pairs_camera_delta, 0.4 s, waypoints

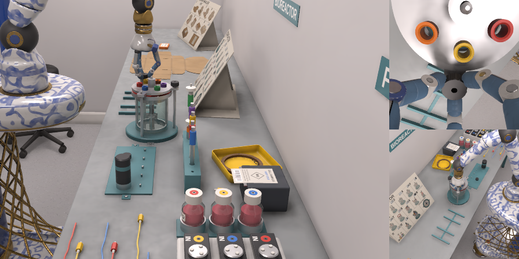R -181 -199 1585, -4 91 41, -100 -3 -2, 21, tips 0 -18 146, 16 9 146, -15 10 146. Base. Camera 668, 3 -91 -41

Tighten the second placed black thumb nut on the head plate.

position x=+0 y=+0 z=+0 rotation rx=-2.4 ry=+51.0 rz=+22.4 grip=-15 thumb thumb_x=+0 thumb_y=+11 thumb_z=-5 index index_x=-16 index_y=-9 index_z=-9 middle middle_x=+15 middle_y=-10 middle_z=-9 | base forward=+0 left=+0 turn_left=+0.0
